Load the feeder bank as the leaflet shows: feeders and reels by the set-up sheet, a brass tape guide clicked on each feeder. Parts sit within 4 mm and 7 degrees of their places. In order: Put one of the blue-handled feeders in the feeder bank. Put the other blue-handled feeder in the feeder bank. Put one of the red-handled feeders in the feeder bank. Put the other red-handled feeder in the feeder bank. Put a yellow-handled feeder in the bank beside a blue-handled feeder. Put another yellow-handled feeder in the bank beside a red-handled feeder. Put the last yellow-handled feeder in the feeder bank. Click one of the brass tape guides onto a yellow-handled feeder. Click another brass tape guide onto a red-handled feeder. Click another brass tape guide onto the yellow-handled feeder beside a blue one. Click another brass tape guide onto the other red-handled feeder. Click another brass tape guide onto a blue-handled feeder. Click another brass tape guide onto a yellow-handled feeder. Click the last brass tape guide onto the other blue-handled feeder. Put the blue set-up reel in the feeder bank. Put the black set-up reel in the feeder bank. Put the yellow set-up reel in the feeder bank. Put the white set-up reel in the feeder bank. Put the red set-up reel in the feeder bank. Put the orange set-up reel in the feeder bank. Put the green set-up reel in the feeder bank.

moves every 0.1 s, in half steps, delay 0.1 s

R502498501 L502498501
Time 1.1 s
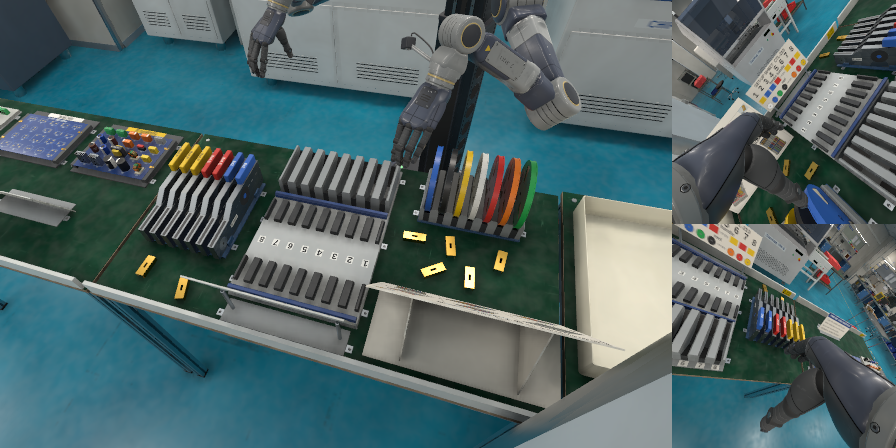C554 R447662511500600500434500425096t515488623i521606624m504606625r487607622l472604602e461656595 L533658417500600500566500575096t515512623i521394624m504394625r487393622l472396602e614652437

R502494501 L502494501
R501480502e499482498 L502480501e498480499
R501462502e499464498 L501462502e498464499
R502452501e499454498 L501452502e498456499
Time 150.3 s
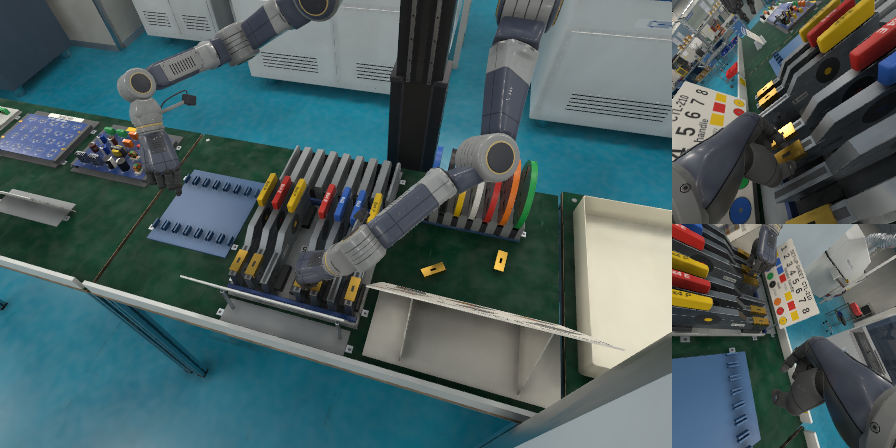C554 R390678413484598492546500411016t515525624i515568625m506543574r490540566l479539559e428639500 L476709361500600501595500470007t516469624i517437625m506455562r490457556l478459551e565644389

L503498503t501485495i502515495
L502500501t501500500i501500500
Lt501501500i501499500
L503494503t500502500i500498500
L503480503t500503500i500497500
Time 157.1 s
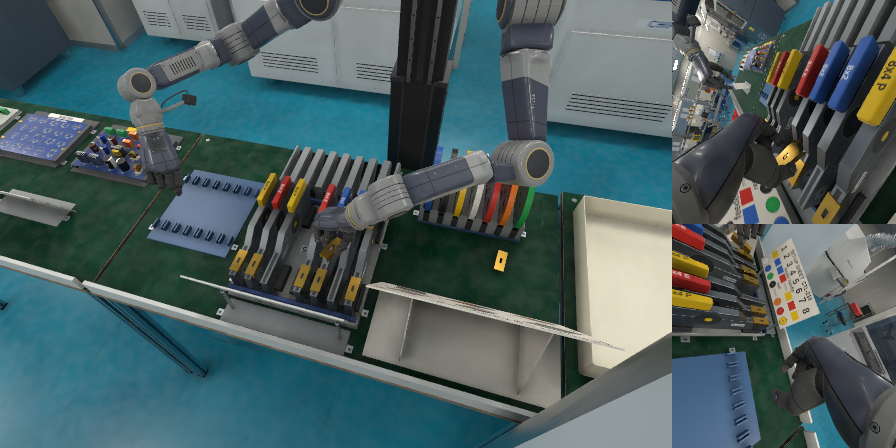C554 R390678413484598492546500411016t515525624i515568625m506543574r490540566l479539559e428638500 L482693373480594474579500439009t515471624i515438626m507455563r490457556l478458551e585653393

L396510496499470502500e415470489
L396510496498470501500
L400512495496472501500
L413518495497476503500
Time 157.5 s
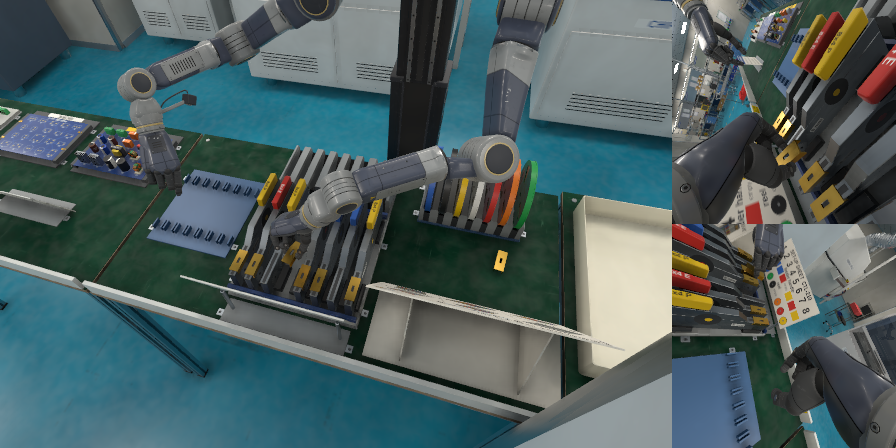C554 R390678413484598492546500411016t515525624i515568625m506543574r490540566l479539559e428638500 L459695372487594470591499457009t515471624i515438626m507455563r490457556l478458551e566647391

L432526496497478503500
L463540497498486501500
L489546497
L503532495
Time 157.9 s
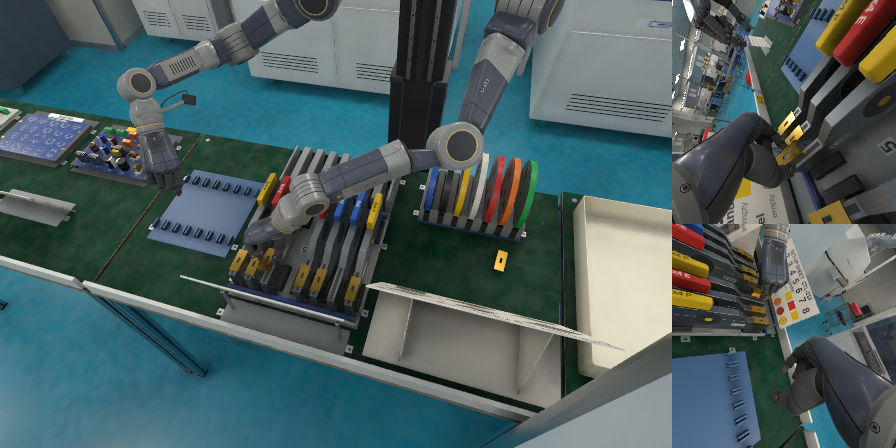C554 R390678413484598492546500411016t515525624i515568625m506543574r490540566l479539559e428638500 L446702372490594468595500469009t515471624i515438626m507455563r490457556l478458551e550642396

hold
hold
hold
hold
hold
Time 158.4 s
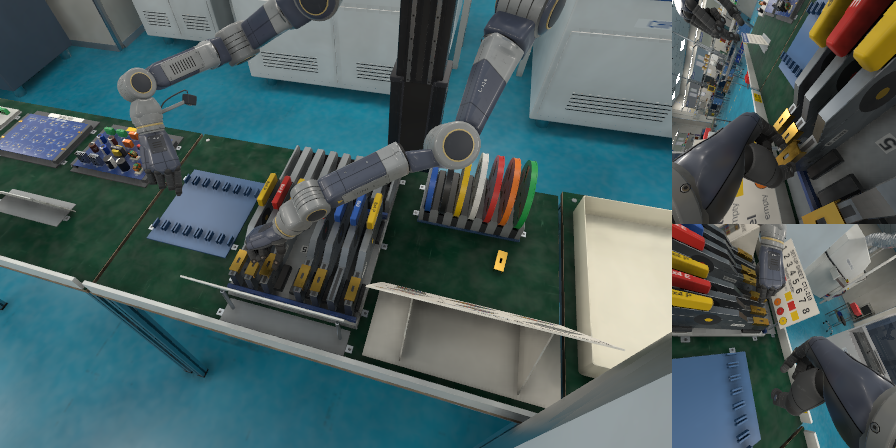C554 R390678413484598492546500411016t515525624i515568625m506543574r490540566l479539559e428639500 L446705371490594468595500469009t515471624i515438626m507455563r490457556l478458551e549642397

hold
L503508503
L501518504
L501522504
L502520501499498502500
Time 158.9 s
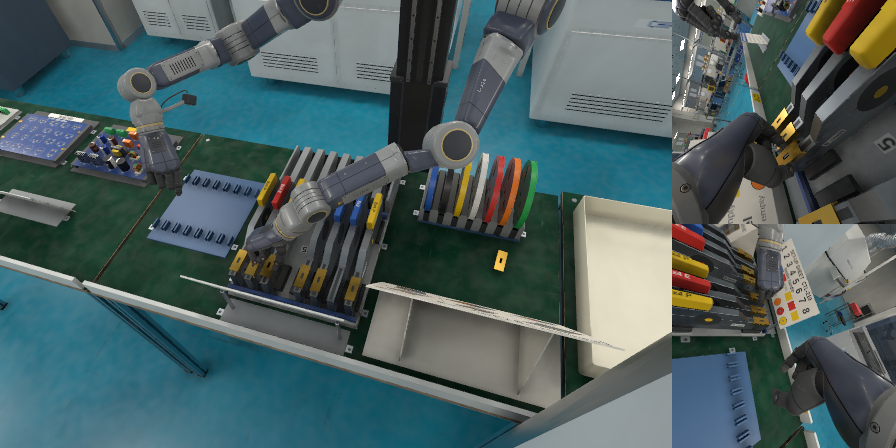C554 R390678413484598492546500411016t515525624i515568625m506543574r490540566l479539559e428638500 L445707372490594468595500469009t515471624i515438626m507455563r490457556l478458551e548643398

L504512501
L505502503500500500500
hold
hold
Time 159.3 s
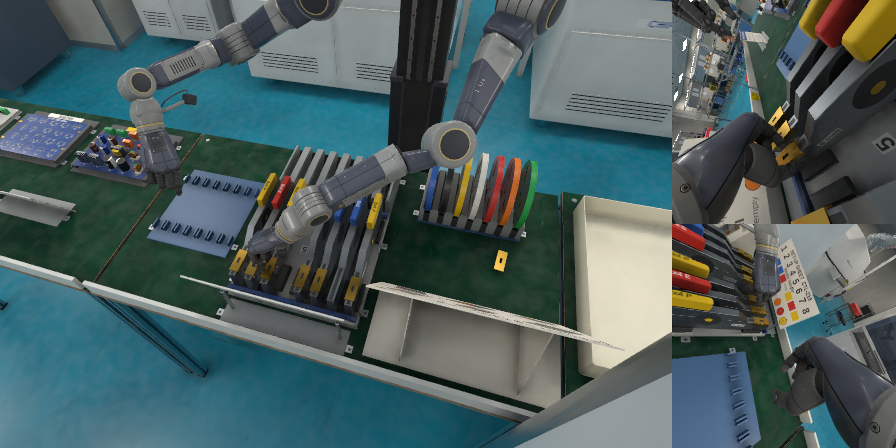C554 R391678413484598492546500411016t515525624i515568625m506543574r490540566l479539559e428638500 L445710372489594467595500470009t514471624i515438626m507455563r490457556l478458551e548643399

L502502501t503485495i503515495l500500501
Lt504475491i504524490m500500501r499500501
Lt505468487i506530486
L504504501t505465485i507533484
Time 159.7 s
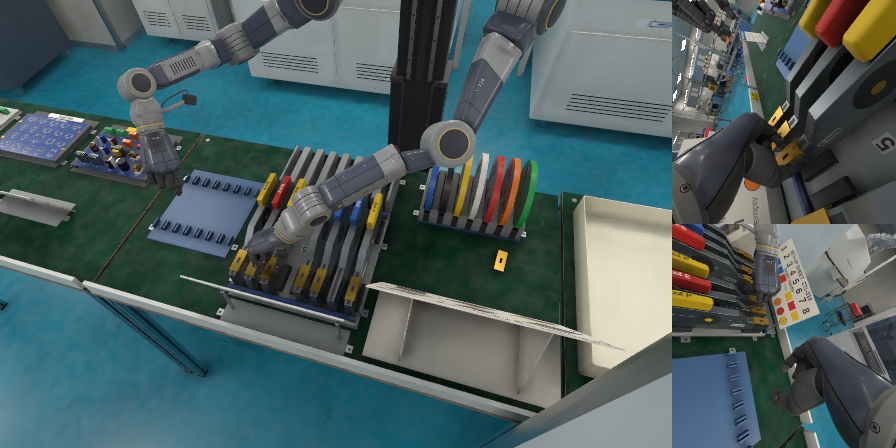C554 R390678413484598492546500411016t515525624i515568625m506543574r490540566l479539559e428638500 L445710372489594467595500470008t515470624i515438625m507456563r490457556l478458551e547643399

L504510501t505465484m500499499r500500499
L505514503
L505518503t505467486i506531485l501500499
L504520501t505468487i506530486
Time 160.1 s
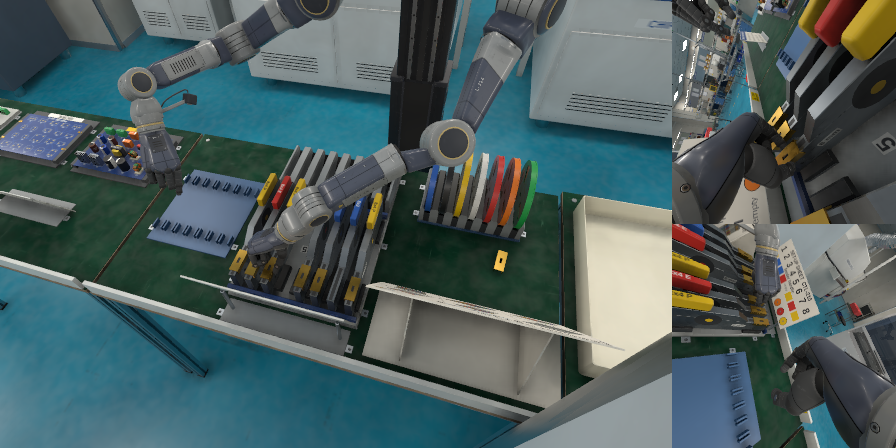C554 R391678413484598492546500411016t515525624i515568625m506543574r490540566l479539559e428638500 L445710371489594467595501470008t514470624i515439625m507455563r490457556l478458551e547643400

L504520501t505470488i506529487
Lt504471488
L505510503t503472489i505527488
L507502502i505526488
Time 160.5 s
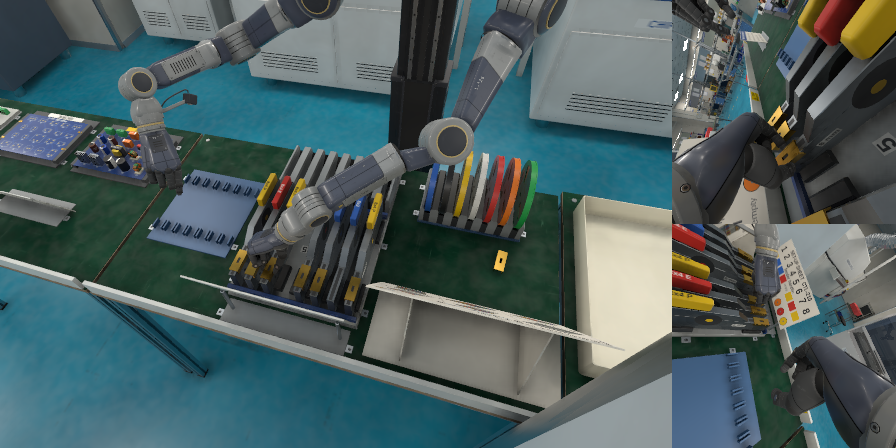C554 R391678413484598492546500411016t515525624i515568625m506543574r490540566l479539559e428638500 L445710372489594467595501470009t514471624i516440625m507455563r490457556l478458551e546643400

L507496502
L505490503
L505488503
hold
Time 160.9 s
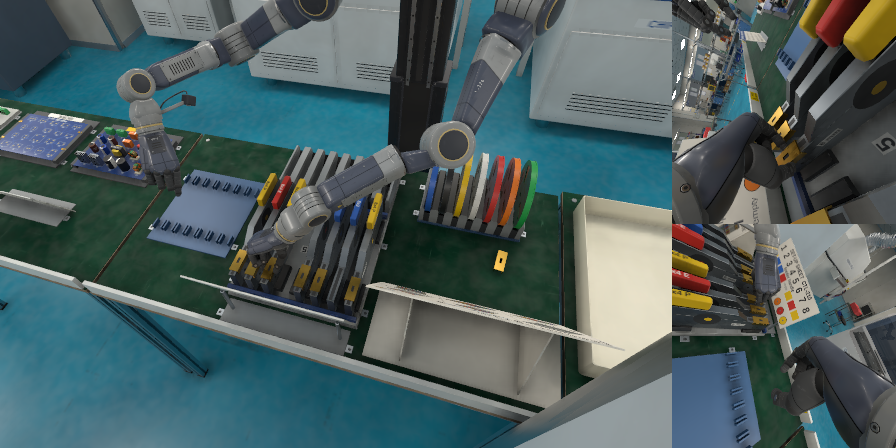C554 R390678413484598492546500411016t515525624i515568625m506543574r490540566l479539559e428639500 L445710371490594467595500470009t515471624i516439625m507455563r490457556l478458551e547643399

hold
hold
hold
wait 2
Le498490492
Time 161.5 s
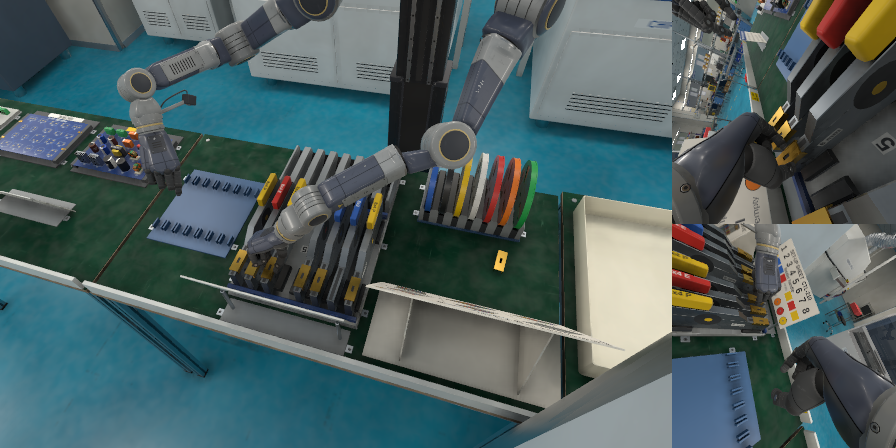C554 R390678413484598492546500411016t515525624i515568625m506543574r490540566l479539559e428638500 L445709371490594467595500470009t515471624i516439625m507455563r490457556l478458551e548643399

Le497482484
Le495478485
Le495478485
Le495478485
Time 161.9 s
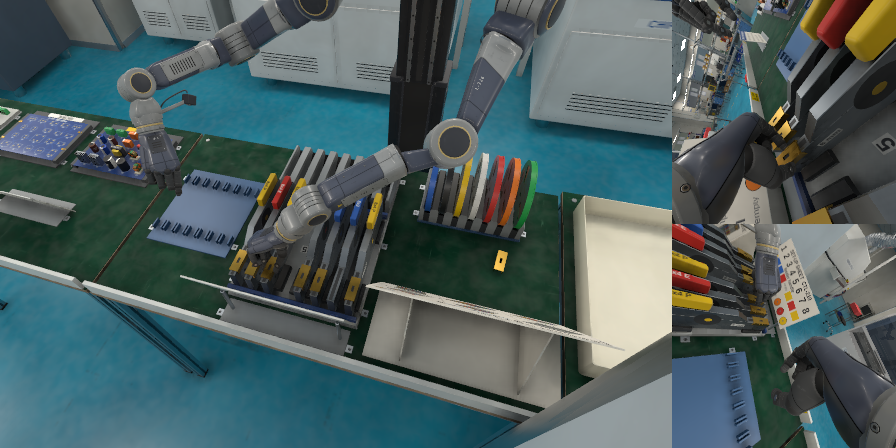C554 R390678413484598492546500411016t515525624i515568625m506543574r490540566l479539559e428638500 L445709372490594467595500470009t515471624i516439625m507455563r490457556l478458551e548641397

Le494478487
hold
hold
hold
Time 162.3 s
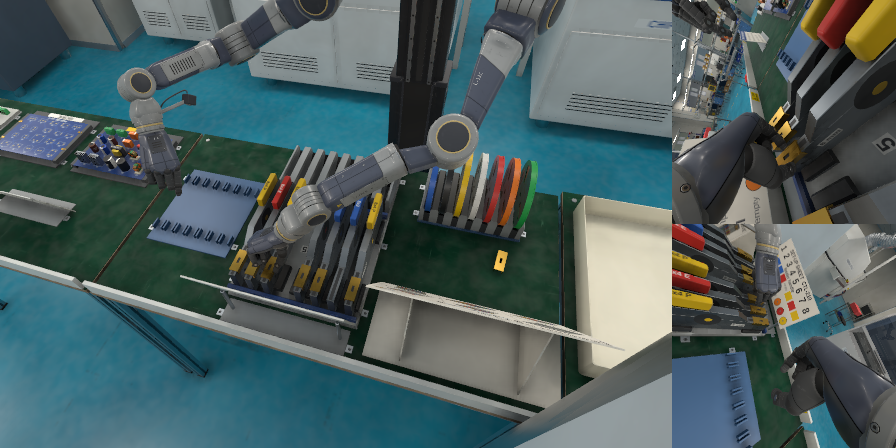C554 R390678413484598492546500411016t515525624i515568625m506543574r490540566l479539559e428638500 L445709371490594467595500470009t515471624i516439625m507455563r490457556l478458551e548637394

L504498501t502475491i504524490
L504502501t501488497i502511496
L503500503t500501500i499500500
L504494505t500502500i499499500
L503478503t499502500i499497500
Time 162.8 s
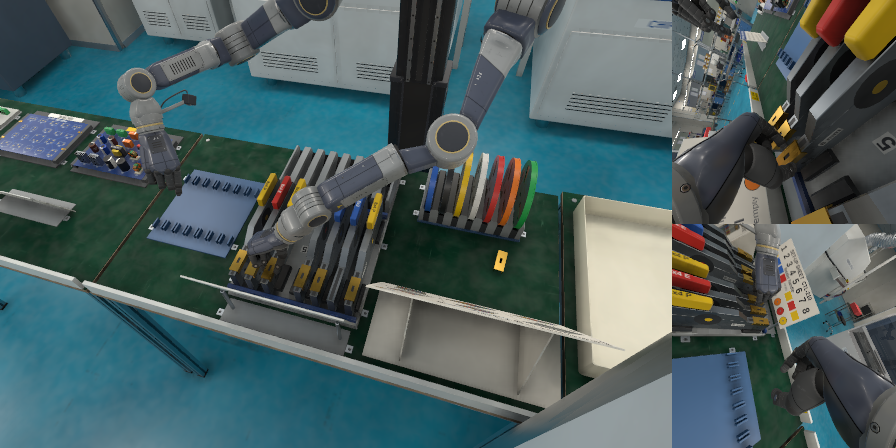C554 R390678413484598492546500411016t515525624i515568625m506543574r490540566l479539559e428638500 L445710371489594467595500470011t516472624i516438625m507455563r490457556l478458551e547637394

L505460503t500503500i500497500
L511436503i500497500e524476468
L522422504t500501500i500497500m500501505r500502504l500502504e535470458
L549430504502502499500i500497500m499501506r500501504l500501503e555480456
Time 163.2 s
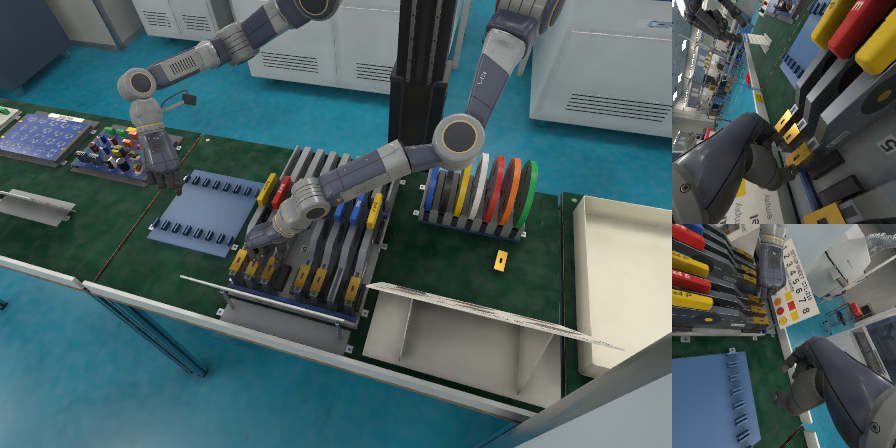C554 R390678413484598492546500411016t515525624i515568625m506543574r490540566l479539559e428638500 L446701372489594467595500470016t515475624i516435626m507455563r490457556l478458551e550634390

L575450506m499500506r500502507l501502506e575494458
L594476507504502499500m500499504l500501503
L605500508505504496500t500499500m500500502r500500504l500500503
L609510508505504496500m500500502r500500502l500500502
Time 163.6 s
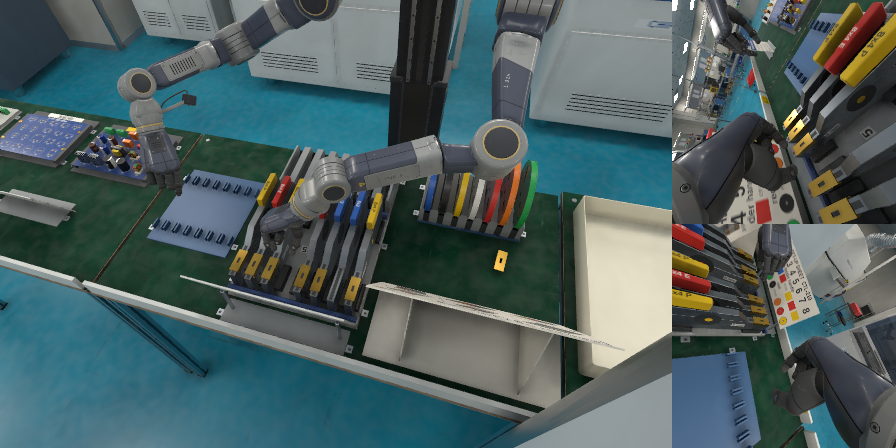C554 R390678413484598492546500411016t515525624i515568625m506543574r490540566l479539559e428639500 L460690372489594468595501469017t515475624i516432626m506455569r490460563l478460556e567633381

L609512508506502498500i499500500m500500502r500500502e601522500
L609512508506502498500m500500502e600516507
L609512508503504497500m500500502r500500501l501500501e599516516
L609514508503504497500r500500501e597514523
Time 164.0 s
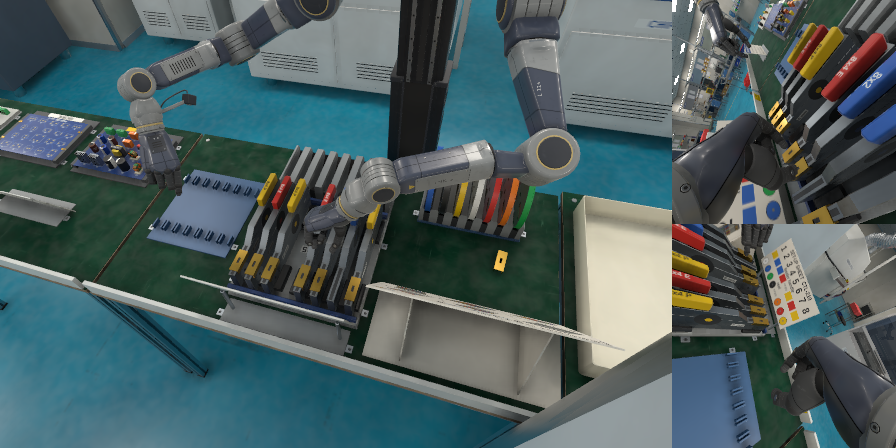C554 R390678413484598492546500411016t515525624i515568625m506543574r490540566l479539559e428638500 L483693374489595471594501467016t516475624i515431626m506455572r490460565l478460558e590638381

L609514508505504496500e597510529
L609512506m500501501e595506536
L609512506506502498500e592502541
L609514508506504498500e589496546
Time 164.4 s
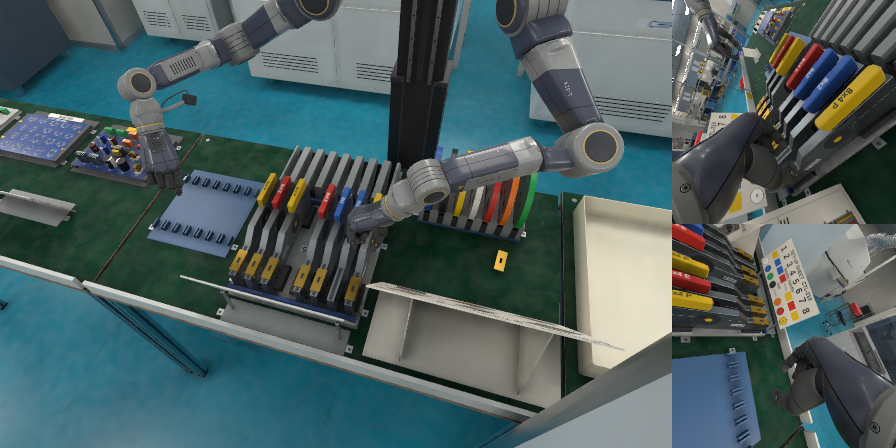C554 R390678413484598492546500411016t515525624i515568625m506543574r490540566l479539559e428638500 L506695375490596474594500465016t516475624i515431626m506456573r490460566l479460559e611640387

L611514508m500500501e585490551
L611512506503502497500
L609512506505504496500
L609512506
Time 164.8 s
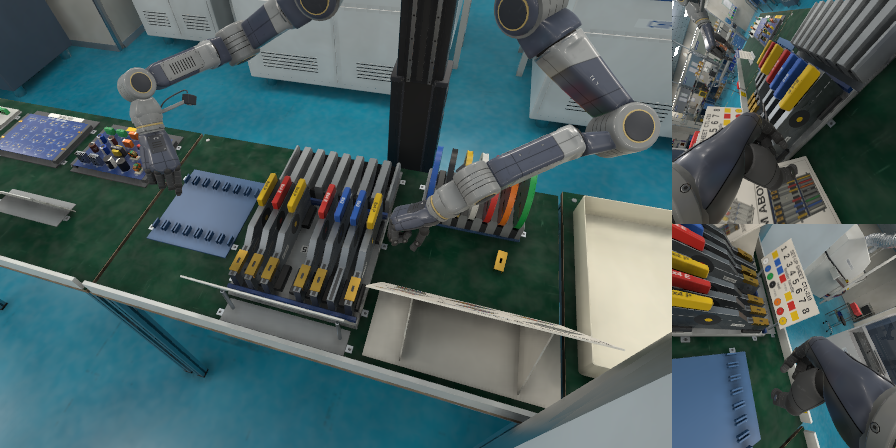C554 R390678413484598492546500411016t515525624i515568625m506543574r490540566l479539559e428638500 L530698376491597476593500463015t516475624i515431626m507457574r490460566l479460559e631639399

L608514504504504499500
L609514506506504498500
L609512506e549476563
L609512506503502497500
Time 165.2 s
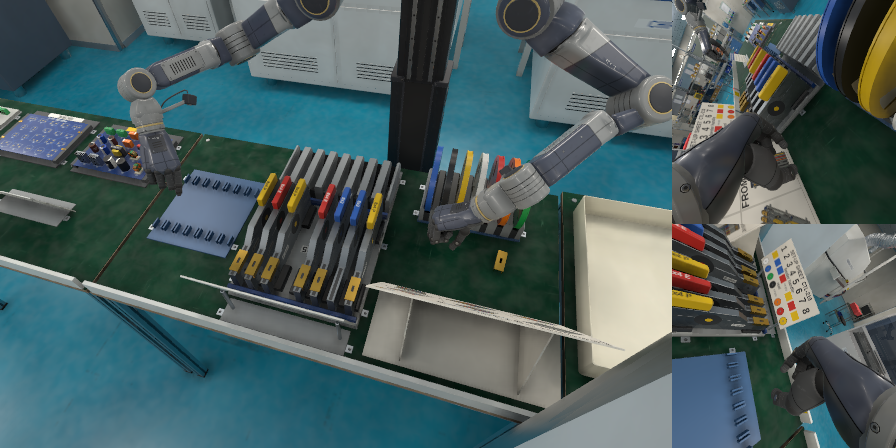C554 R391678413484598492546500411016t515525624i515568625m506543574r490540566l479539559e428638500 L553701378491597480592500460016t516475624i515431626m507457574r490460566l479460559e645636414

L609514506505504496500
L608516504506504498500
L602522504506504498500
L585542505e507498531
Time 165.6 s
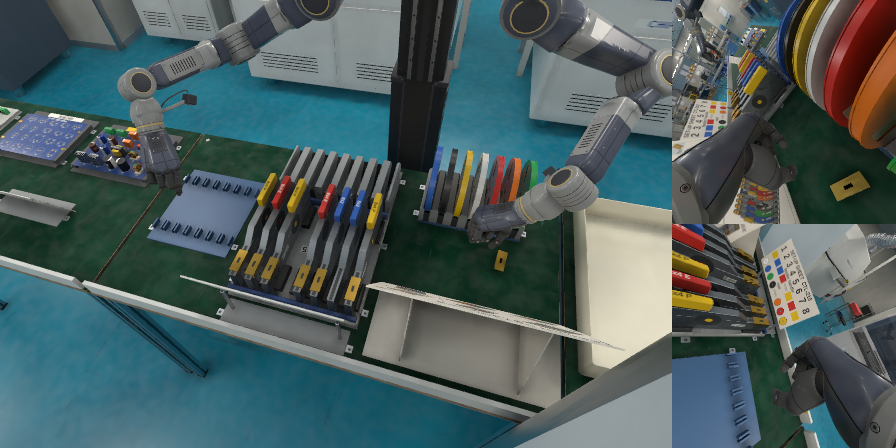C554 R391678413484598492546500411016t515525624i515568625m506543574r490540566l479539559e428638500 L576704379492598483591500458016t516475624i515431626m507457574r490460566l479460559e652632428

L564562503e497512518
L537566503e490524507
L513556502e487526498
L502532501499500498500
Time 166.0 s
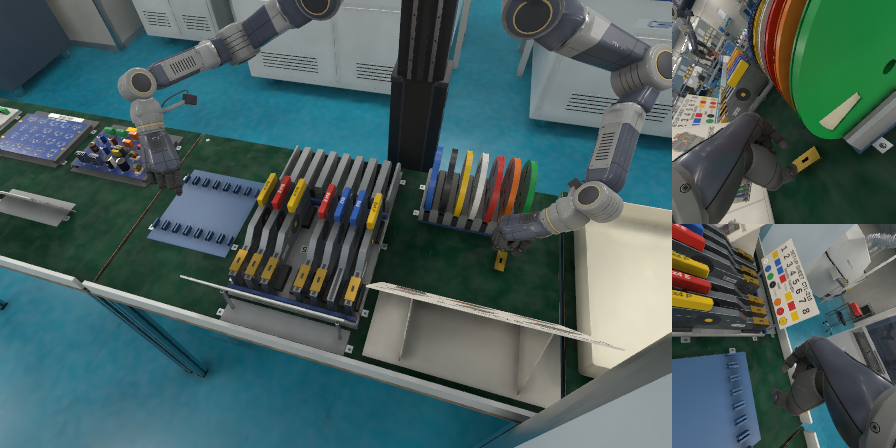C554 R391678413484598492546500411016t515525624i515568625m506543574r490540566l479539559e428639500 L590715379492598485590501457016t516475624i515431626m507457574r490460566l479460559e652634433

L501510502
hold
hold
hold
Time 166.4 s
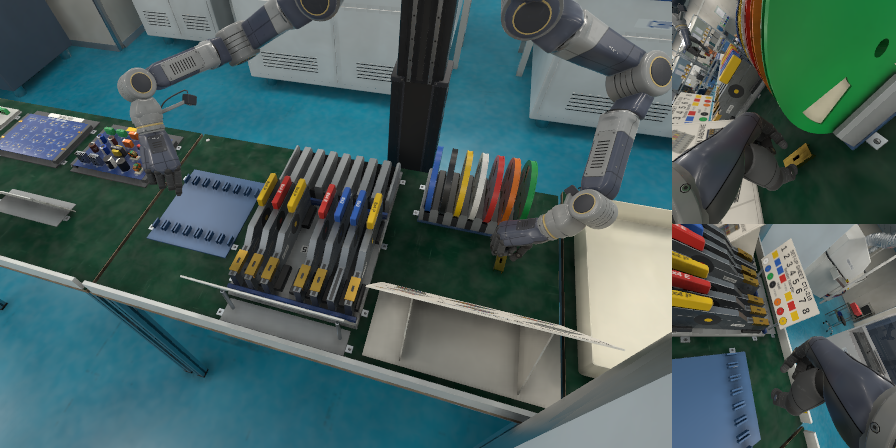C554 R391678413484598492546500411016t515525624i515568625m506543574r490540566l479539559e428639500 L591719380492598484590500457016t516475624i515431626m507457574r490460566l479460559e651636433

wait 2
L500506500t499502500i500499500
L498512499
L498516499
L500520500
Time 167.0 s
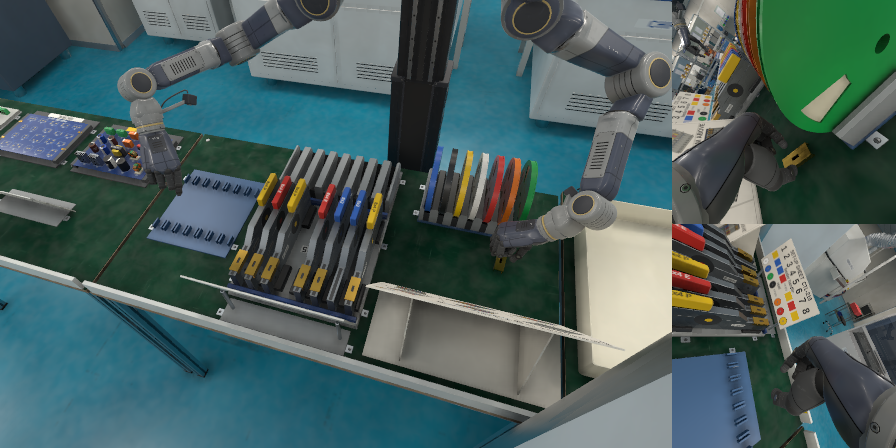C554 R391678413484598492546500411016t515525624i515568625m506543574r490540566l479539559e428639500 L590721379493598484590500457017t515476624i515431626m507457574r490460566l479460559e651637432

L502526501
L501526502
L501516502
hold
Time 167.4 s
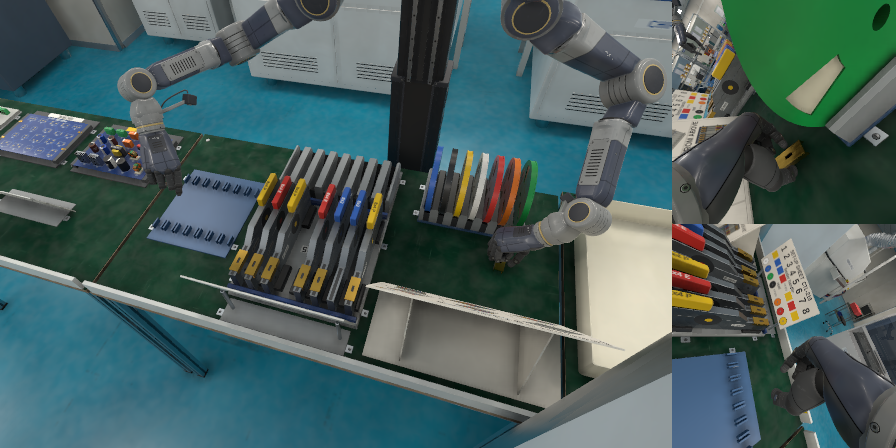C554 R391678413484598492546500411016t515525624i515568625m506543574r490540566l479539559e428639500 L590726379492598484590500457018t515476624i515430626m507456574r490460566l479460559e649640432

L501500502
hold
Lt500495500i500505500
L501500502t500489500i500506500
Lt500495500i500506500
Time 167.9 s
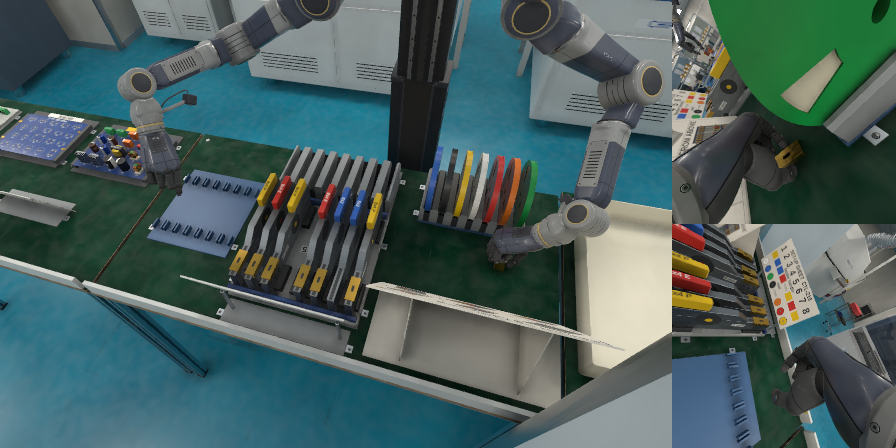C554 R391678413484598492546500411016t515525624i515568625m506543574r490540566l479539559e428639500 L590727379492598484590500457014t515474624i515433626m507456574r490460566l479460559e648640432

Lt500496500i500506500
Lt501498499i501505499m500500499
L502502501t501493498i501509497m500500498r500500498l500500499
Lt501488497i502512496m500500497r500500497l500500497
Lt501488497m500500497r500500497
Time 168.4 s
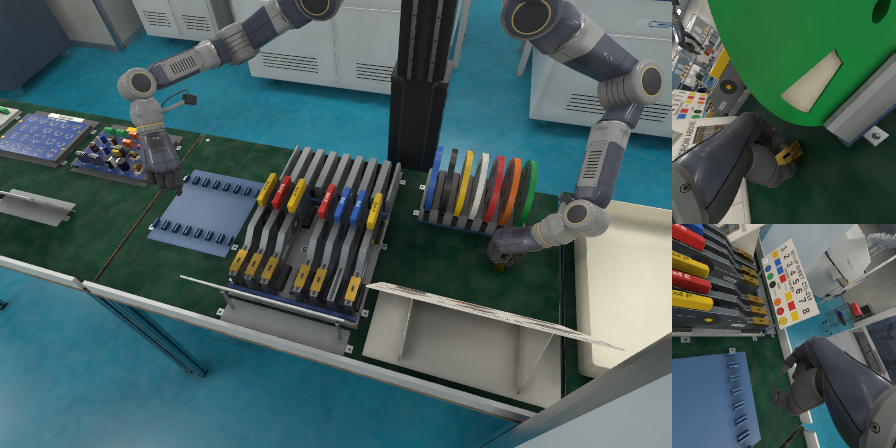C554 R391678413484598492546500411016t515525624i515568625m506543574r490540566l479539559e428639500 L590727379492598484590500457009t515471624i515437626m507456574r490460566l479460559e648640432

L501496502m500500497r500500497l501500498
L501482502m500500497r500500497l501499498
L500464500m500500497r500500497l501499498
L489446499e515472495
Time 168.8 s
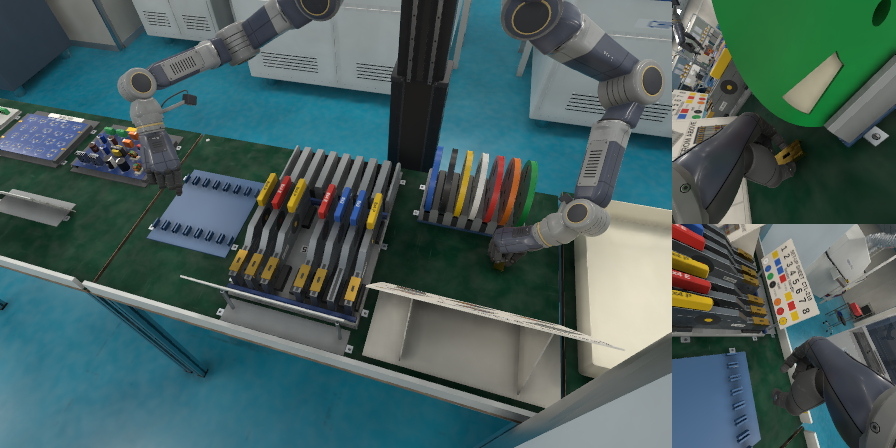C554 R391678413484598492546500411016t515525624i515568625m506543574r490540566l479539559e428639500 L590725379492598484590500457008t515470624i515437625m507456570r490460562l479460556e649640432

L474438496m500500497r500499497l500500498e515470487
L446448489500498500500e504482472
L422462484500496500500m500500497r500499497l500500498e490498455
L407472483500496500500e480506443
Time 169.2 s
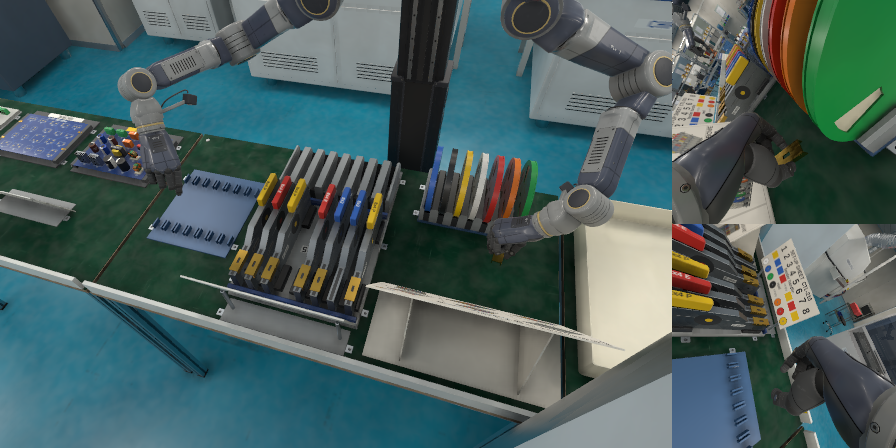C554 R391678413484598492546500411016t515525624i515568625m506543574r490540566l479539559e428638500 L584714378493598484591500458008t515470624i515437625m507456566r490459558l479459553e651635429

L402476482500496500500m500500497r500499498l500499499e472508437
L400476482e465508433
L402474482499496502500e460506431
L402476482499496502500m500499499r499499499l500499499
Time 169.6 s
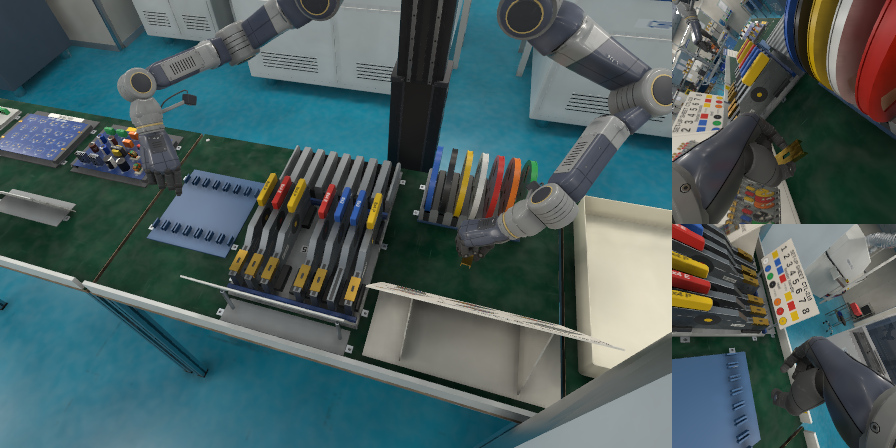C554 R391678413484598492546500411016t515525624i515568625m506543574r490540566l479539559e428638500 L563708373494599484592499460008t515470624i515437625m507456563r490458556l478459551e645636415

L402476482498496501500
L402476482500496500500
L402476482e435498432
L402476482499496502500e432492435
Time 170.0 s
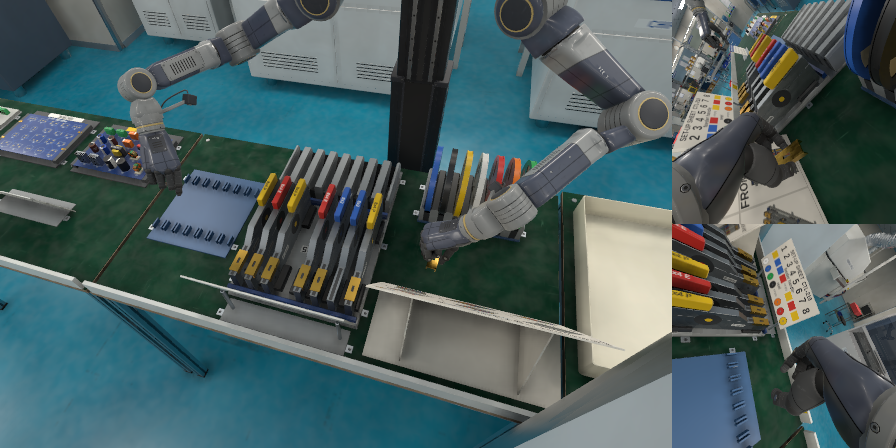C554 R391678413484598492546500411016t515525624i515568625m506543574r490540566l479539559e428639500 L541703369494599484593499463009t515470624i515437625m507455562r490457556l478458551e634637400

L404476481
L404476481498496501500
L404474481
L404474481498496501500e415484455
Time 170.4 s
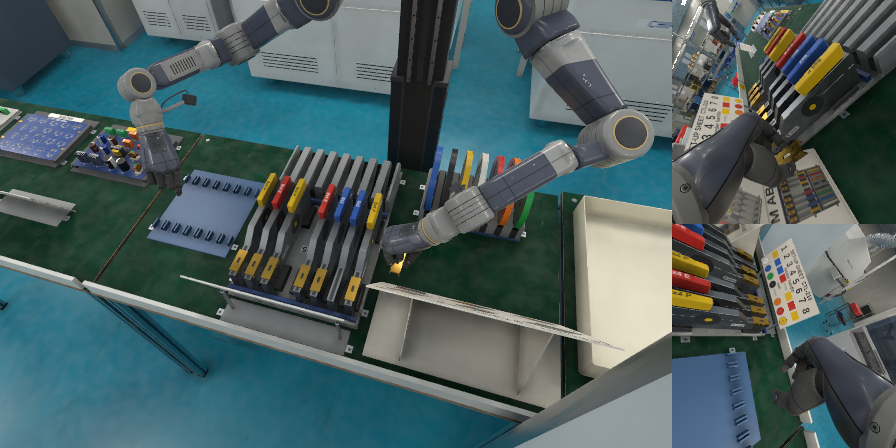C554 R390678413484598492546500411016t515525624i515568625m506543574r490540566l479539559e428638500 L519699365495599484594500465009t515470624i515437625m507455562r490457556l478458551e618635387

L404476481e412480460
L406482481499496502500e409484469
L411490481499496502500e410488480
L429514486
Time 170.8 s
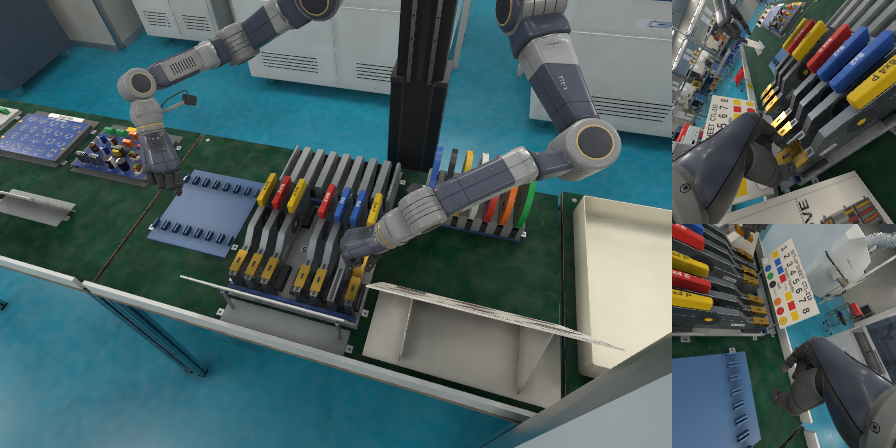C554 R390678413484598492546500411016t515525624i515568625m506543574r490540566l479539559e428639500 L498694361495599484595499468009t515470624i515437625m507455562r490457556l478458551e598632378

L451540490498498501500
L477554494
L496550499
L502530501
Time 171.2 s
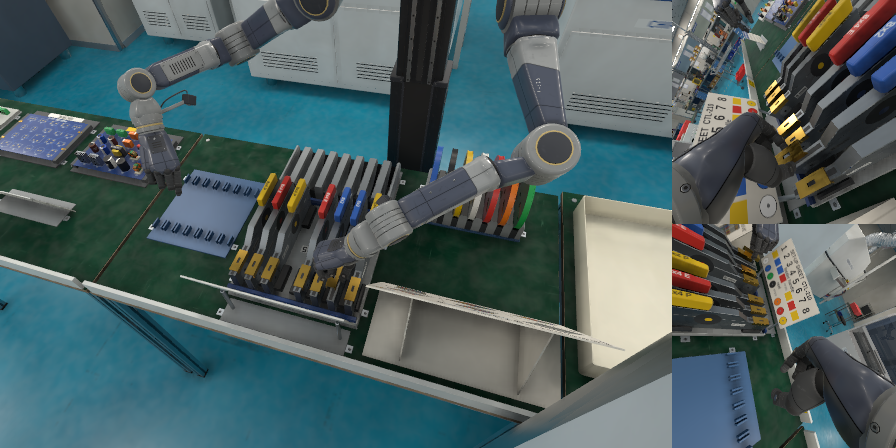C554 R390678413484598492546500411016t515525624i515568625m506543574r490540566l479539559e428639500 L485701358495599484595499469009t515470624i515437625m507455562r490457556l478458551e584634378

hold
L504500501
hold
hold
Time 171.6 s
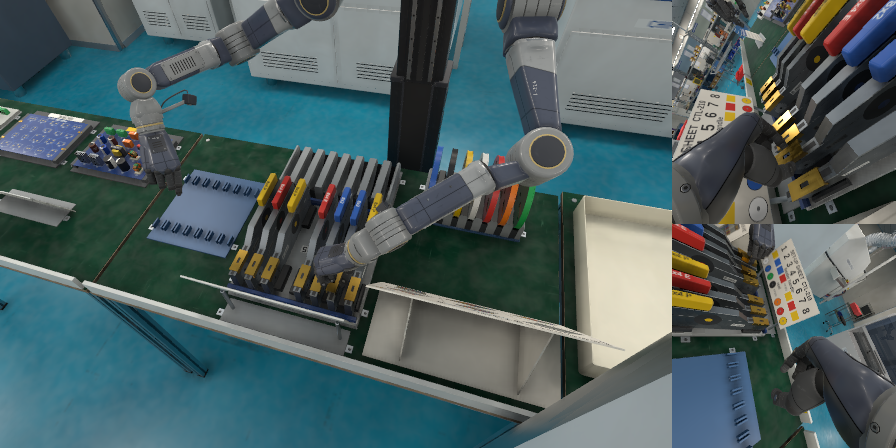C554 R390678413484598492546500411016t515525624i515568625m506543574r490540566l479539559e428639500 L485705358495598483595500469009t515470624i515437625m507455562r490457556l478458551e583636380

hold
hold
L502500501502500501500
L502502501502498501500
L502508501
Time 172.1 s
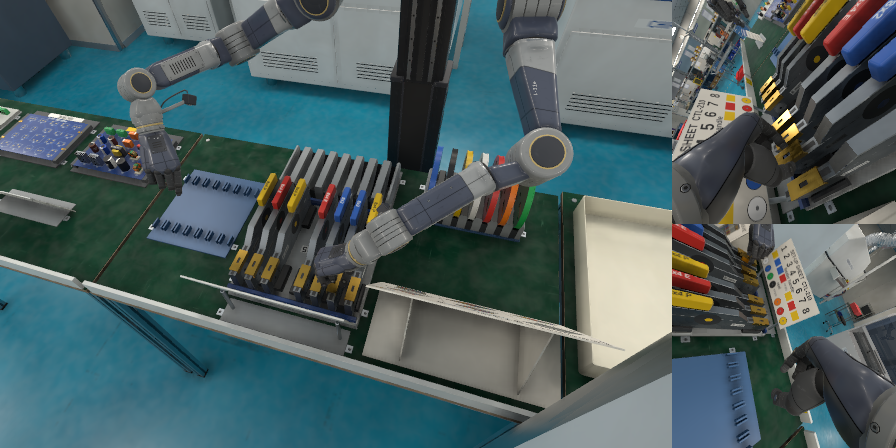C554 R390678413484598492546500411016t515525624i515568625m506543574r490540566l479539559e428639500 L485705358495599484595500469009t515470624i515437625m507455562r490457556l478458551e584637380

L502514501
L502518501
L502516501500500500500
L502510501
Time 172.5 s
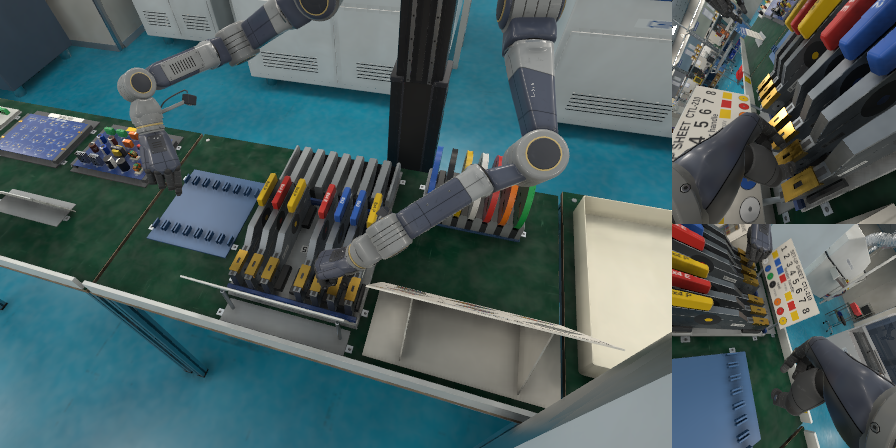C554 R390678413484598492546500411016t515525624i515568625m506543574r490540566l479539559e428639500 L485709358495599484595500470009t515470624i515437625m507455562r490457556l478458551e583638381

hold
hold
Lt503480493i503518493m500500502r500500501l501501501
L502502501t504469487i505529487
Lt504466484i506532484m500500501
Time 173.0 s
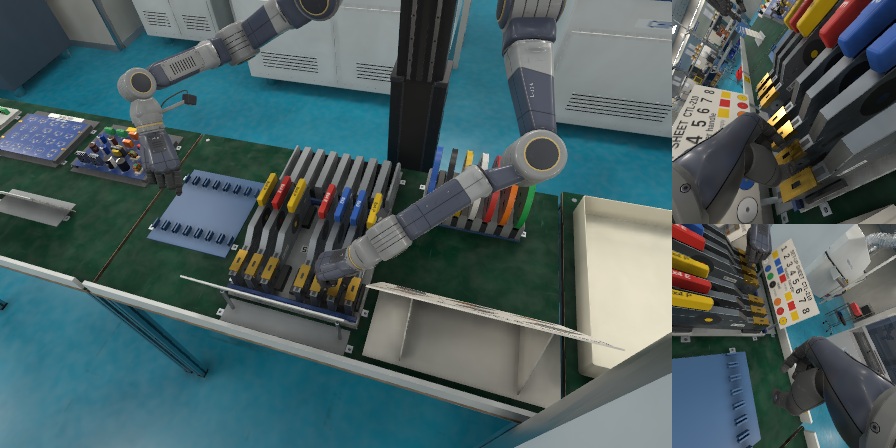C554 R390678413484598492546500411016t515525624i515568625m506543574r490540566l479539559e428639500 L485710358495599484595500470008t515470624i515437625m507455563r490457556l478458551e582639381

L503504503t504465483i506534483
L503508503t505465483m500500499r500499499
L503514503t505466484l500500499
L503518503t505467485i506533484
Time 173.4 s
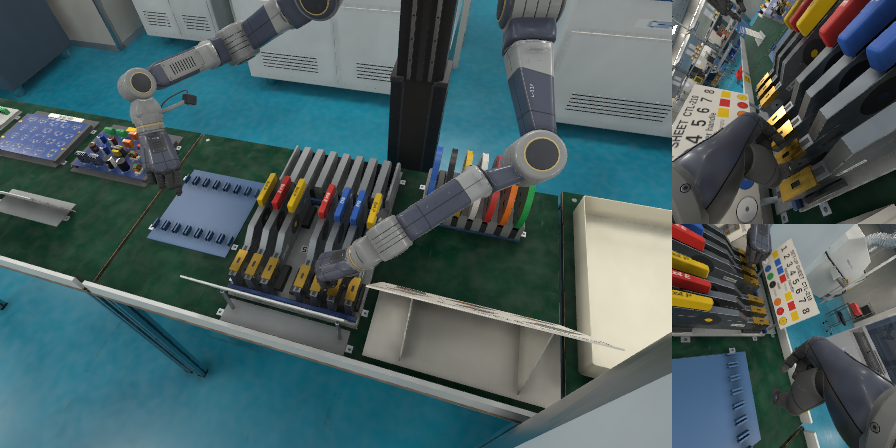C554 R391678413484598492546500411016t515525624i515568625m506543574r490540566l479539559e428639500 L485710358494599484595501470007t515468624i516437625m507455563r490457556l479459552e582639382

L503520503t505468486i506532485e490500501
Le492500500
L502516501t504470487i506530486
L502510501
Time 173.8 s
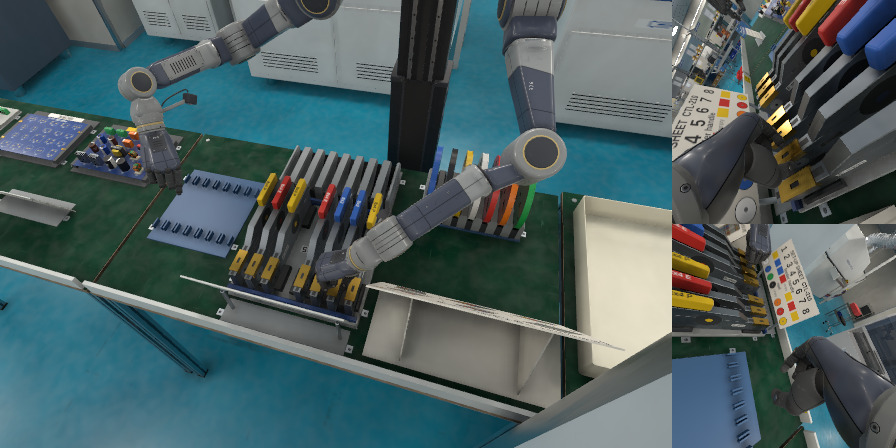C554 R391678413484598492546500411016t515525624i515568625m506543574r490540566l479539559e428638500 L485710358494599484595501470007t515469624i515438625m507455563r490457556l478459551e582638381

L502502501
L502494501
L503488503t504469487
L503488503
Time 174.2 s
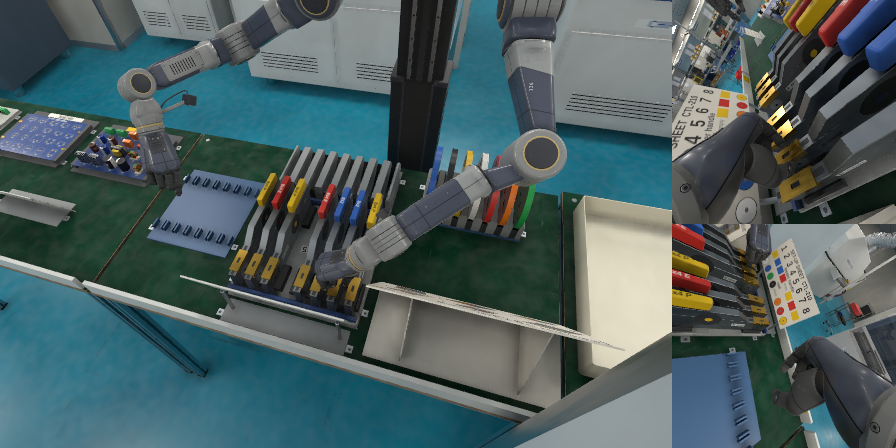C554 R390678413484598492546500411016t515525624i515568625m506543574r490540566l479539559e428638500 L485710358495599484595500470007t515469624i515438625m507455563r490457556l478459551e582638381

hold
hold
hold
hold
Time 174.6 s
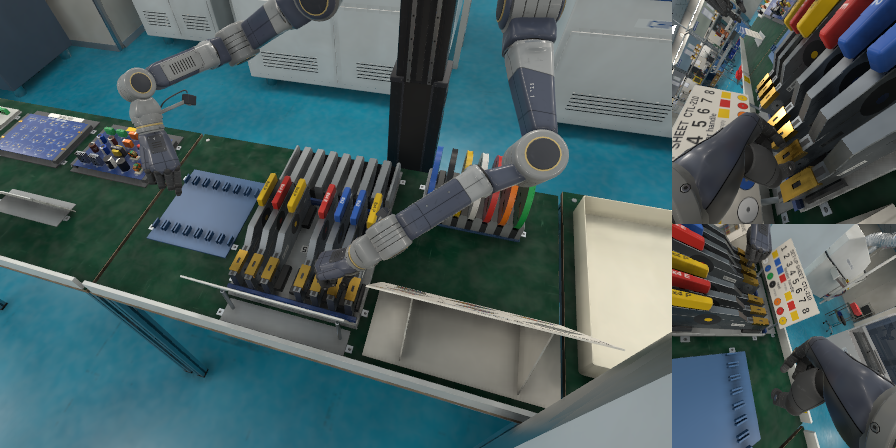C554 R390678413484598492546500411016t515525624i515568625m506543574r490540566l479539559e428638500 L485709358495599484595500470007t515469624i515438625m507455563r490457556l478459551e583638381

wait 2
L502498501t502484495i503516495
L502500501t500499500i500501500
Lt500501500i500499500
L501494502t500502500i500498500
